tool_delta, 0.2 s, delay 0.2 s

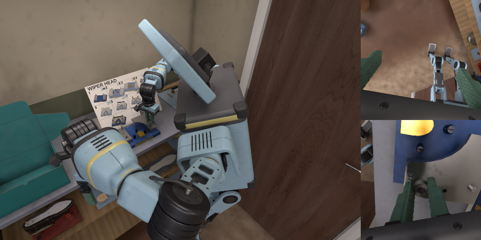R -156 814 965, -1 100 1, -88 -1 48, 20. L -236 586 383, 0 100 0, 4 0 100, 110. Base. Camera 1770, 2 64 77, 100 -3 0

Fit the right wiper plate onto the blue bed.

R500500502499500500480 L500500500 B500500500
